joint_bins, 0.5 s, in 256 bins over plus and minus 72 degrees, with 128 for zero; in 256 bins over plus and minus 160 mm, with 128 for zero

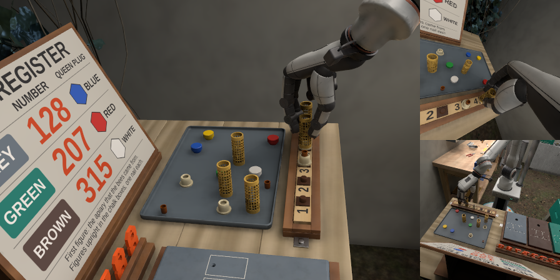R joints 25 -5 127 -29 24 28, 533 -226 79, 5 -2 -100, 78 -62 5, 15, tips 21 49 177, 34 85 178, 9 85 178, -14 61 79, -31 59 72. Torso joints 431. Camera 479 542 498, 28 -82 -50, -96 -27 -9

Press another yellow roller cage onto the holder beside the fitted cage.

128 128 128 128 128 128 55 127 114 130 129 137 129 128 138 129 128 127 130 128 127 130 128
